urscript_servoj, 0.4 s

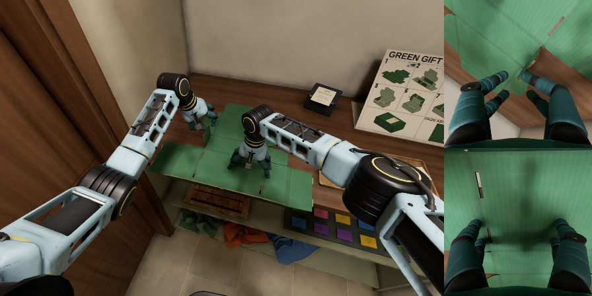R joints 70 1 -89 48 75 -77 -36, 544 -11 834, 1 0 -100, 11 99 0, 112, tips 18 -66 131, 19 66 131, -19 66 131, -19 -66 131. L joints 45 10 -18 65 30 -82 -50, 654 167 913, 37 -25 -90, -38 84 -39, 18, tips 20 11 127, 19 -23 131, -19 -23 131, -19 23 131. Torso joints 730. Base. Head 10 50. Camera 122 14 1426, 63 11 -77, 17 -99 0
servoj([1.2271, 0.0174, -1.5514, 0.8314, 1.3018, -1.3492, -0.6240]) # right
rq_move(0) # right
set_thumb([0.018, -0.066, 0.131]) # right
set_index([0.019, 0.066, 0.131]) # right
set_middle([-0.019, 0.066, 0.131]) # right
set_ring([-0.019, -0.066, 0.131]) # right
servoj([0.7912, 0.1721, -0.3117, 1.1346, 0.5219, -1.4371, -0.8777]) # left
rq_move(214) # left
set_thumb([0.020, 0.011, 0.127]) # left
set_index([0.019, -0.023, 0.131]) # left
set_middle([-0.019, -0.023, 0.131]) # left
set_ring([-0.019, 0.023, 0.131]) # left
set_torso([0.730])
set_base([0.000, 0.000, 0.0000])
set_head([0.1725, 0.8756])

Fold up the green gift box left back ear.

servoj([1.2112, -0.0041, -1.5571, 0.7856, 1.3023, -1.3343, -0.6541]) # right
rq_move(23) # right
set_thumb([0.018, -0.060, 0.133]) # right
set_index([0.019, 0.061, 0.133]) # right
set_middle([-0.019, 0.062, 0.133]) # right
set_ring([-0.019, -0.060, 0.133]) # right
servoj([0.7742, 0.1167, -0.4320, 1.1042, 0.4878, -1.3478, -1.0153]) # left
rq_move(173) # left
set_thumb([0.020, 0.031, 0.133]) # left
set_index([0.019, -0.024, 0.131]) # left
set_middle([-0.019, -0.024, 0.131]) # left
set_ring([-0.019, 0.022, 0.131]) # left
set_torso([0.728])
set_base([0.000, 0.000, -0.0006])
